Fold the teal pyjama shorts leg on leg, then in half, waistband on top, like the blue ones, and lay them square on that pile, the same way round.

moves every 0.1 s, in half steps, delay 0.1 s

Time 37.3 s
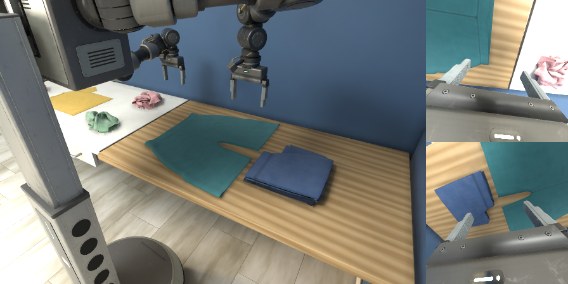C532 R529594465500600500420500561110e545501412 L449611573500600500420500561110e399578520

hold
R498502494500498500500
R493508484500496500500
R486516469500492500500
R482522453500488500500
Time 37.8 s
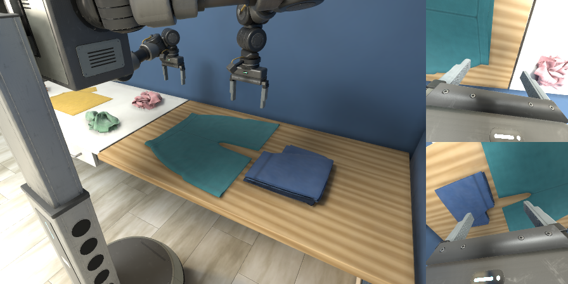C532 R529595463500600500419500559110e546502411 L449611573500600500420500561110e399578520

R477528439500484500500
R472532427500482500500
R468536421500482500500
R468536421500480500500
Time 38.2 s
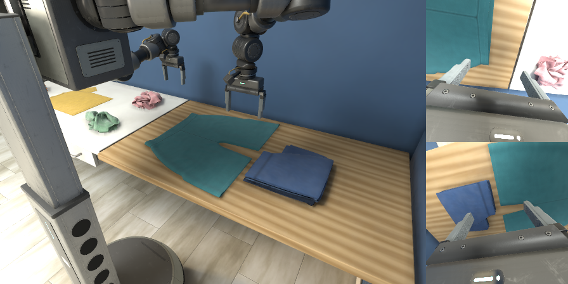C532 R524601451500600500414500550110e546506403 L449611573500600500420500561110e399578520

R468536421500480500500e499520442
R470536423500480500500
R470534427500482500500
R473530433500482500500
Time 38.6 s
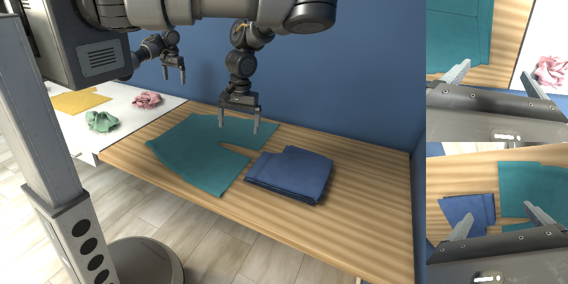C532 R518608436500600500408500538110e546510391 L449611573500600500420500561110e399578520

R479524447500486500500
R484518461500490500500
R491512476
hold
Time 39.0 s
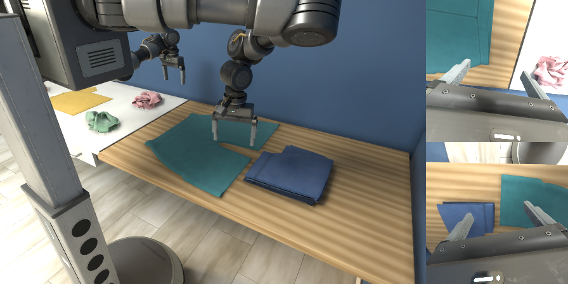C532 R514612426500600500405500530110e544514383 L449611573500600500420500561110e399578520

hold
hold
R494502496500494500460
R488506493500488500460
R479512487500482500460
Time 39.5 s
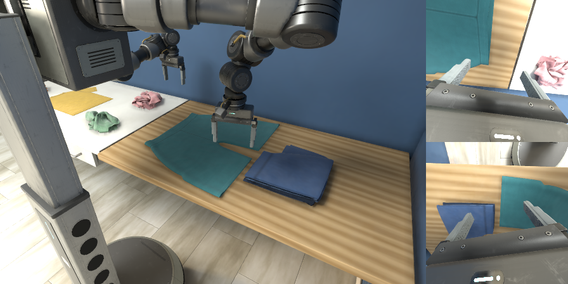C532 R514613426500600500404500529109e544515381 L449611573500600500420500561110e399578520

R473516485500478500466
R465522482500472500500
R461524480500466500500
R459524476500464500500
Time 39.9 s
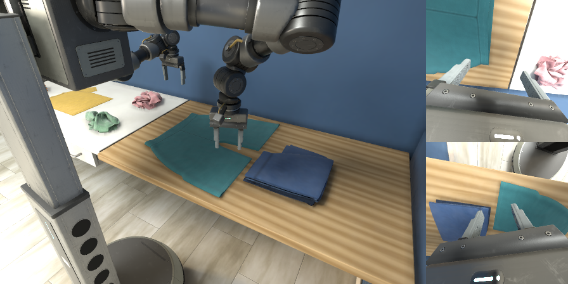C532 R509616423500600500401500515061e544517382 L449611573500600500420500561110e399578520

R459524476500464500500
R461524476500466500500e499522512
R461524476500466500500
R461524476500464500500
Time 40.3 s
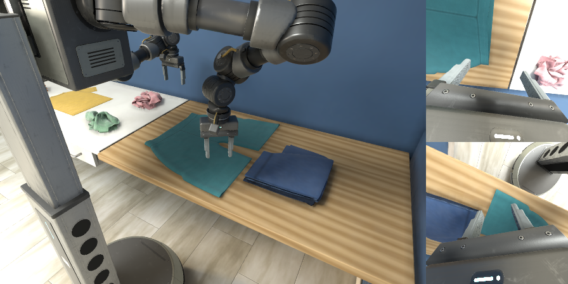C532 R501621418500600500400500491061e544522384 L449611573500600500420500561110e399578520

R459526476500464502500
R459526476500464502500e488542497
R459524476500464500500e490544496
R459524476500464500500e488544501
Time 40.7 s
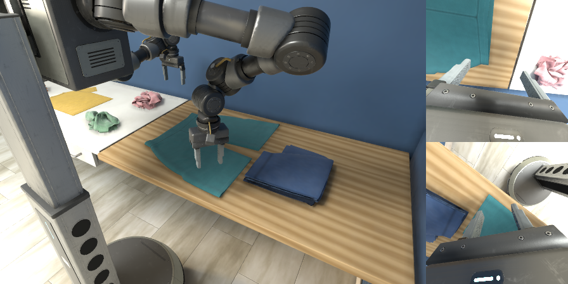C532 R494626414500600500405500467061e543529384 L449611573500600500420500561110e399578520

R459524478500466500500e488542501
R459526478500466500500e488540499
R459524476500464500500
R461524474500464500500
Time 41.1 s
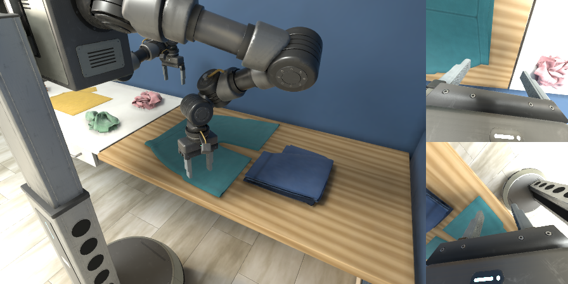C532 R486631409500600500416500446061e541537385 L449611573500600500420500561110e399578520

R461524476500466500500
R465522478500468500500
R467520482500472500500
R475514487500478500500
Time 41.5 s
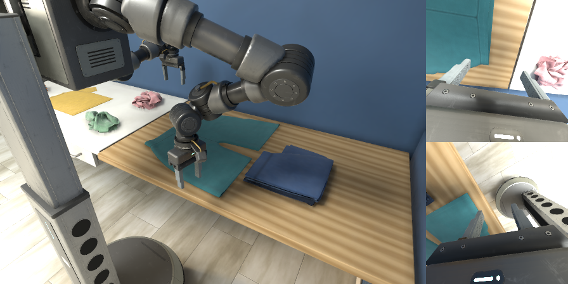C532 R478635404500600500431500428061e537544383 L449611573500600500420500561110e398578520

R482510491500486500500
R490504496500492500500
R496502498
hold
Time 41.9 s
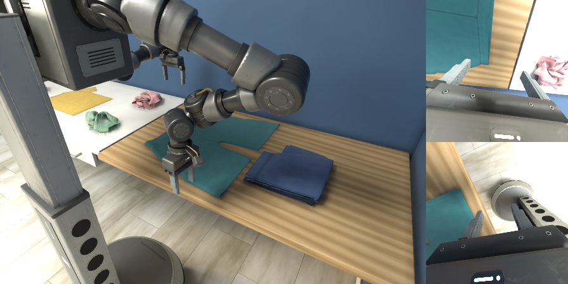C532 R474638402500600500439500421061e535548381 L449611573500600500420500561110e398578520

hold
hold
L500498500
L504494504504500500500
L510488508508502498500
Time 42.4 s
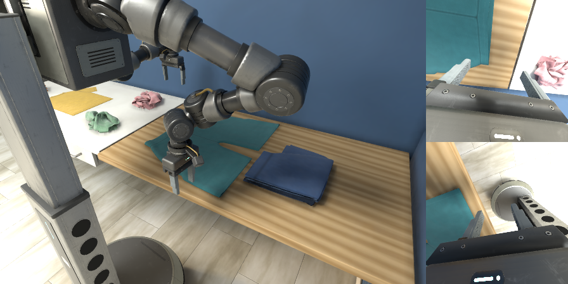C532 R474638402500600500440500420061e535548380 L449611573500600500420500561110e398578520

L521480513516506497500
L531470517522508495500
L539458520528510493500
L547448522532510490500
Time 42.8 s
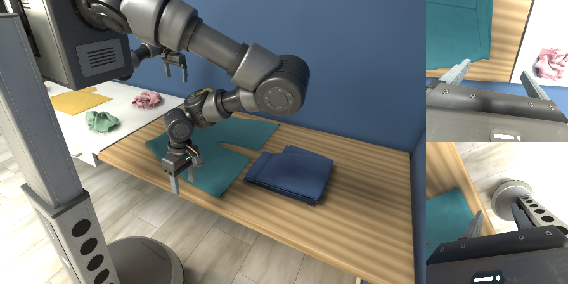C532 R474638402500600500440500420061e535548380 L453607575502600509422495563110e398577522

L555438521537514486500
L561432521543516484500
L563426517547518482500
L563422509549520478500
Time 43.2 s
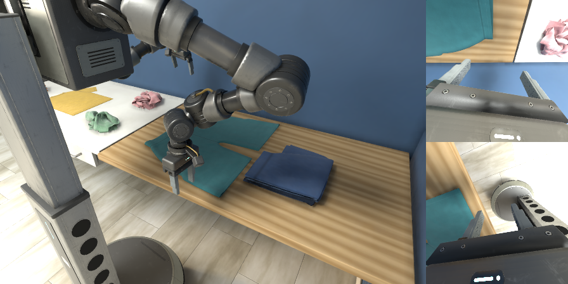C532 R474638402500600500440500420061e535548380 L463596579511594533427486567110e397576526

L562422499549524474500
L557430483547528472500
L550444464541534472500e451486558
L539466440535540474500e439482561
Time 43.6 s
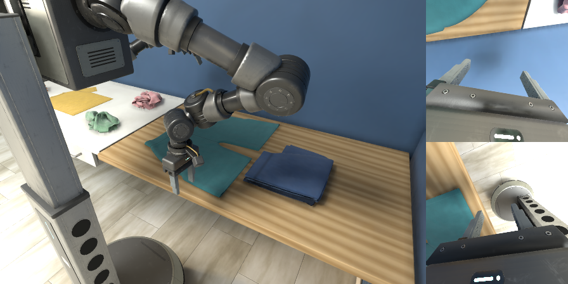C532 R474638402500600500440500420061e535548380 L475582579532576557434474571110e391573535

L524496417525548479500e429480561
L503530394515552485500e421478560
L480562375504556494500e421476556
L453588360494556504500e424472552
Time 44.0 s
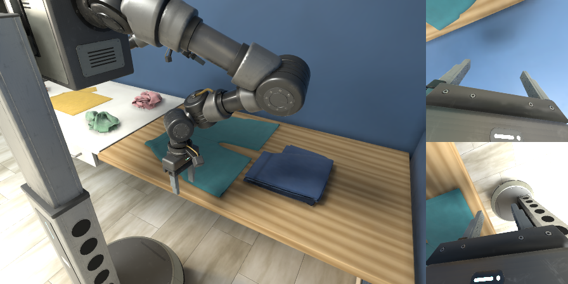C532 R475638402500600500440500420061e535548380 L480579564559558557453468582110e378569547

L429604347487558515500e434468545
L410610342481558523500e450462540
L394608341481558531500e472458535
L383600349486556537500e494452532
